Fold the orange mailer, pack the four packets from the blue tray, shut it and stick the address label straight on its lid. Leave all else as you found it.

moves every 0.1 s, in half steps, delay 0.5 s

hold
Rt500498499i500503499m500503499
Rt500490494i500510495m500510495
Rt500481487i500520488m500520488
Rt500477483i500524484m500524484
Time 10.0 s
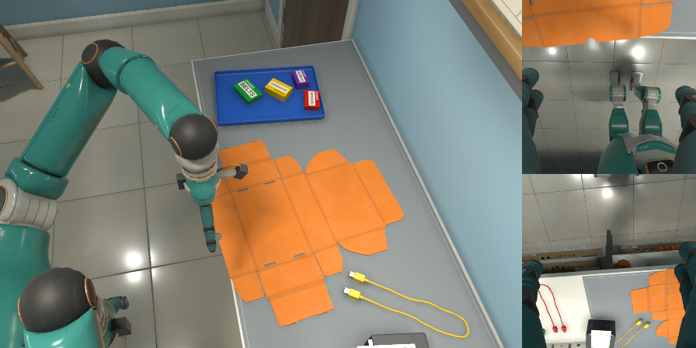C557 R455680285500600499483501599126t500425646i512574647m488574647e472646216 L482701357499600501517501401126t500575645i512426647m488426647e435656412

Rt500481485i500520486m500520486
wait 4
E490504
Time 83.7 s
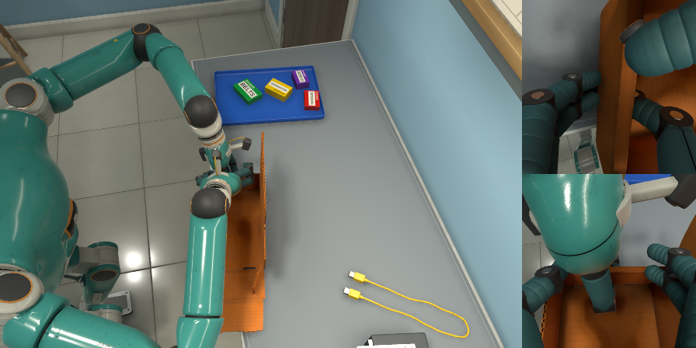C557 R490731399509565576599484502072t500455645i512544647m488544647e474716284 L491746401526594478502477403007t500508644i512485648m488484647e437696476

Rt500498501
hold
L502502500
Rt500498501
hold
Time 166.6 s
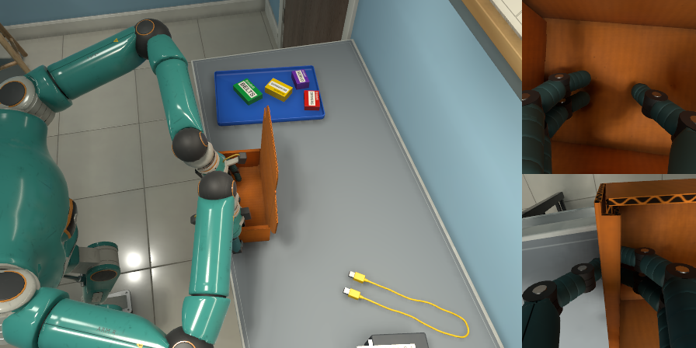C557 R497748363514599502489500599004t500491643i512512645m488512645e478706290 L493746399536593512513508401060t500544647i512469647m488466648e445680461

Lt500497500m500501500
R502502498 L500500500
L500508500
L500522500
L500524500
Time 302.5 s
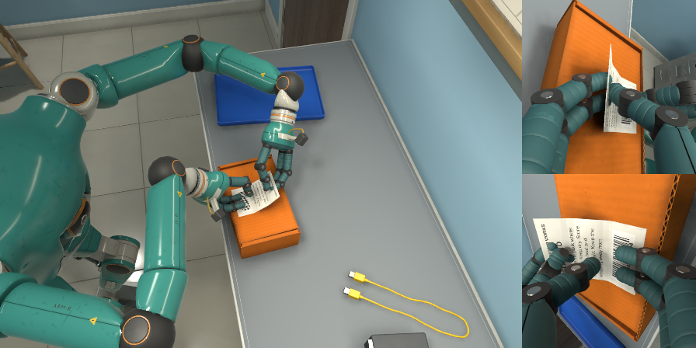C557 R499731381560576523429565472013t500483645i512513646m488513646e463689293 L514728389480556420425439475000t500506644i512494646m488495646e465707478

Ri500506502m500506502 Lt500502500i500498500m500498500
Lt500503500i500497500m500497500
R500508500i500506501m500507501 Lt500504500i500496500m500496500
Rm500507501 Lt500509500i500491500m500489500
Ri500506501 Lm500487500
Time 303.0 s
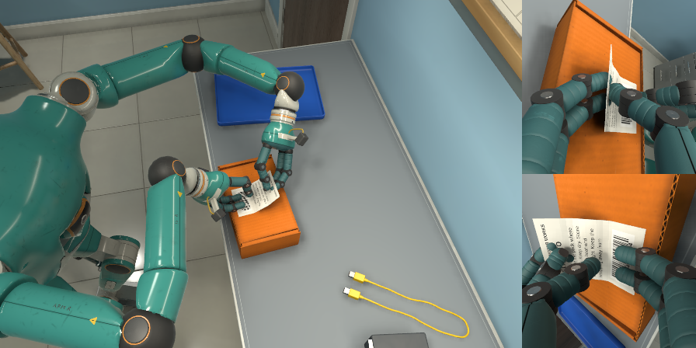C557 R499731381560577523429564472014t500483645i512514646m488514646e463689293 L514728389480556420425438475000t500507645i512494646m488495646e465707478

Ri500506501 Lm500488500
Rm500507502 Li500497500m500490501
Ri500507502 Lt500501501m500495501
R500510500m500507502 Lm500500501
R500512500 Lm500502501
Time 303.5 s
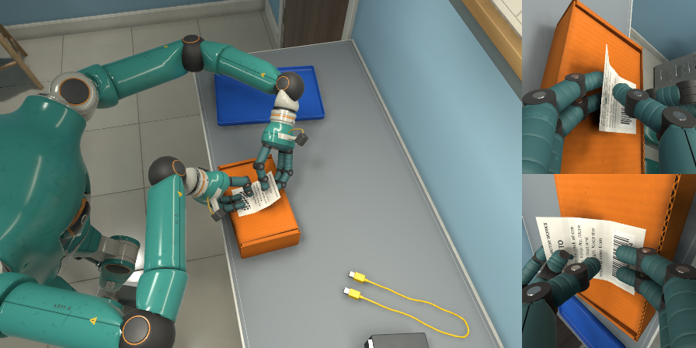C557 R499731381560576523429564472014t500483645i512515646m488515646e463689293 L514728389480556420425438475013t500515645i512485646m488487646e465707478

hold
Rm500507501 Lm500502500
Lm500502500
Ri500507502
R500514500500502500500m500508502
Li500501500
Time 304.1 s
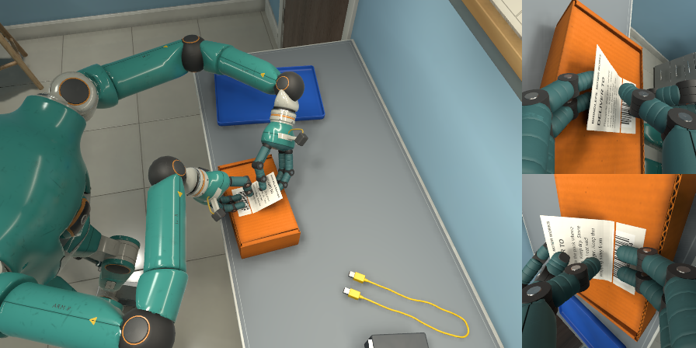C557 R499731381560576523429565472015t500483645i512515646m488515647e463689293 L514728389480556420425439475019t500518646i512482647m488481647e465707478

Ri500508502
hold
Rm500508502
hold
L502502501
hold
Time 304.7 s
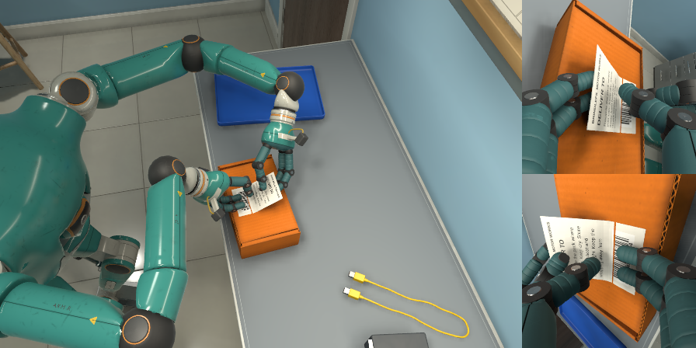C557 R499731381560576523429564473015t500483645i512515646m488515646e463689294 L514728389480556420425439475018t500518646i512483647m488483647e465707478

hold
Ri500509502m500509502
hold
L507500502
L514498504
L521496506500498500500
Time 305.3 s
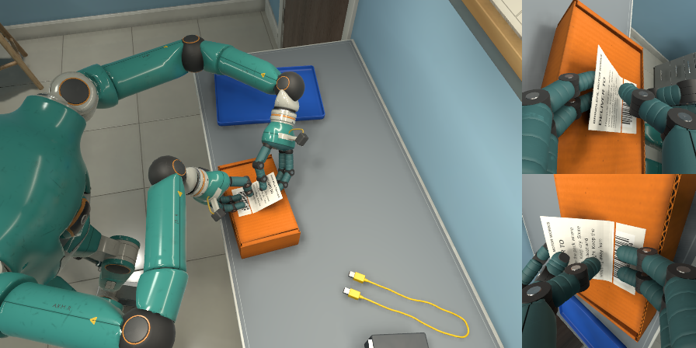C557 R499731381560577523429564473015t500483645i512515646m488515646e463689294 L514728389480556420425439475018t500518646i512483647m488483647e465707478

L521498508
L521500508
L521500506
L516500504
hold
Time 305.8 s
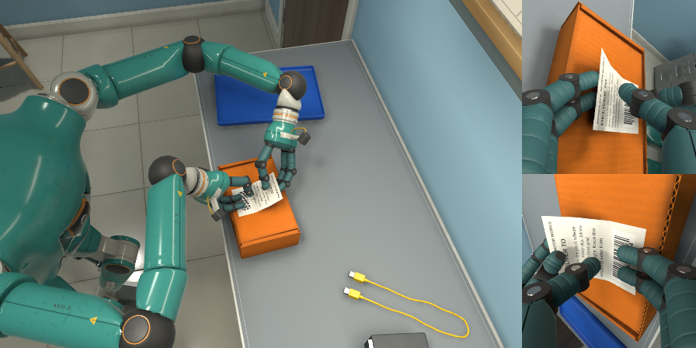C557 R499731381560576523429564473015t500483645i512516646m488516647e463689294 L517728390480556420425438475018t500518646i512483647m488483647e466707477

Ri500509502 L502500501
hold
hold
L519498509
L534494517
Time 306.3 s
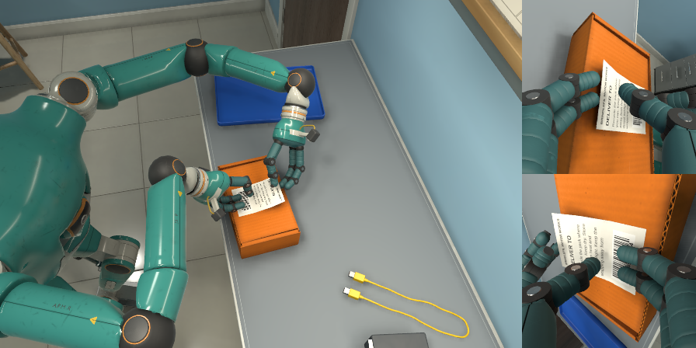C557 R499731381560576523429564473015t500483645i512516646m488516647e463689294 L521727391480556420425438475018t500518646i512483647m488483647e468706474

L535482527
L526468540
L514456554e500466506
Re500500500 L500450565
L488446572
L479448577
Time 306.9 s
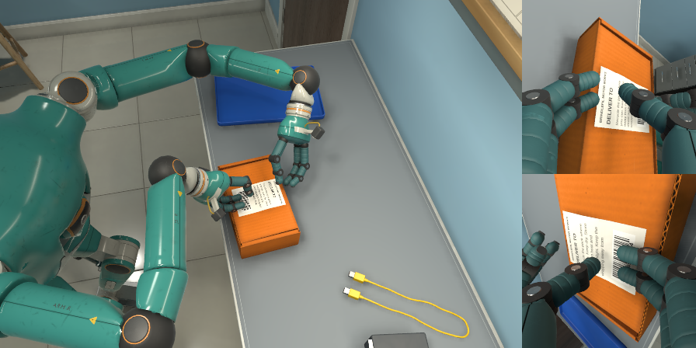C557 R499731381560576523429564473016t500483645i512516646m488516647e463689294 L525726394480556420425438475018t500518646i512483647m488483647e470705471

L476450580
L478452573
Ri500509503m500508503 L488470543
L496490514
hold
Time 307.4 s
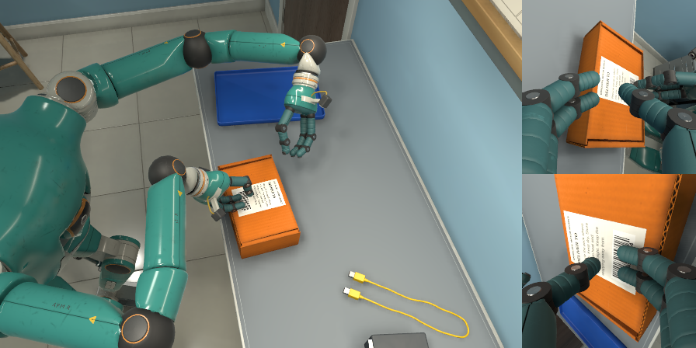C557 R499731381560576523429564473016t500483645i512516646m488516647e463688294 L526713411481556420425439475018t500518646i512483647m488483647e467697477

hold
R498496501m500509502
R502482499
R521480500
R540486501i500498499m500497499 L500500500
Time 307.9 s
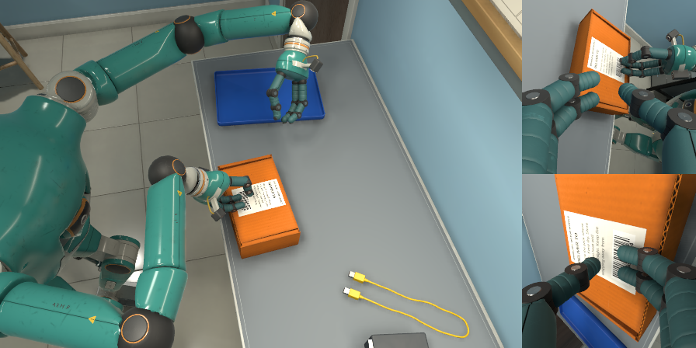C557 R499731381560576523429565473015t500483645i512516647m488516647e463688294 L522704423481556420425438475018t500518646i512483647m488483647e463694481

R549496502i500493498m500493498
R546506501
R529520500i500495498
R509528502m500498499
R500520500
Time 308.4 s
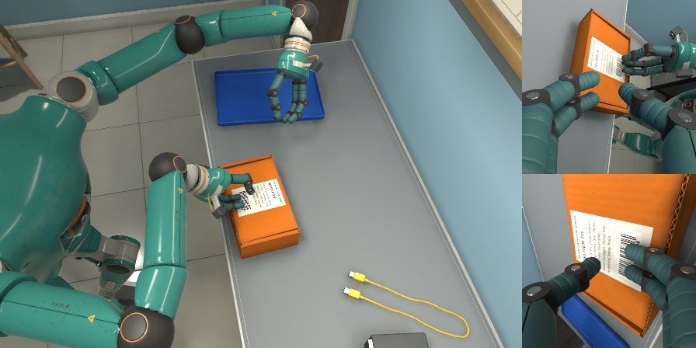C557 R502728381560577523428564473024t500483645i512524649m488524649e463687294 L522705423481556420425438475018t500518646i512483647m488483647e463694481

hold
hold
R502494499496500507500i500503501m500503501
R502480501494500516500
R507482504492500523500
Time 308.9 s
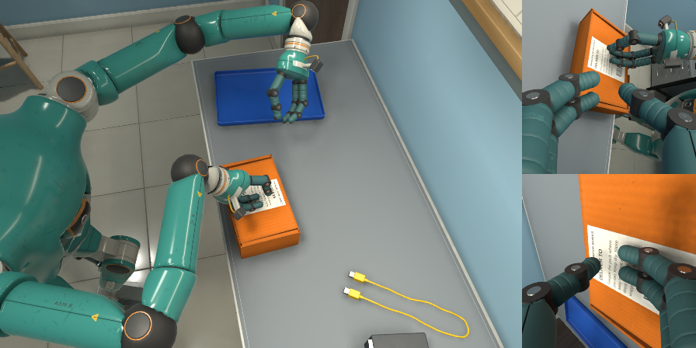C557 R510731382560576523429565473014t500483645i512514646m488514646e463690295 L522705423481556420425438475018t500518646i512483647m488483647e463694481

R509496503490500528500
R505514503493500519500
R500524500498500507500m500499500
R499520498
R500508500m500501500
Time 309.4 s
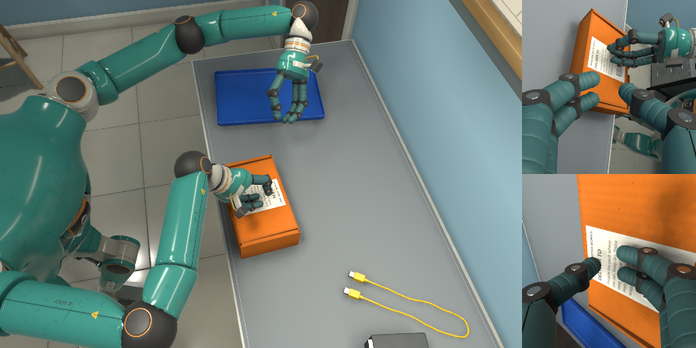C557 R510729382554582520423557471016t500483645i512516646m488516647e464687298 L523705423481556420426438475018t500518646i512483647m488483647e463694481

R502494499m500502501
R509482502
R536484510
R559498516
R544514514
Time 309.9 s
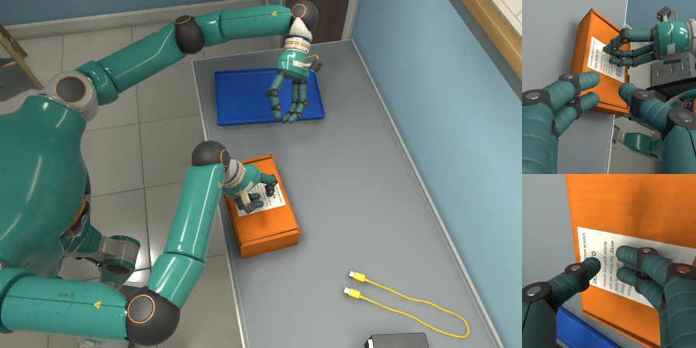C557 R511732382544588517417547469014t500483645i512514646m488514646e464687301 L522705423481556420425438475018t500518646i512483647m488483647e463694481

R516520506
R502514499
Ri500501501
hold
Rm500503501
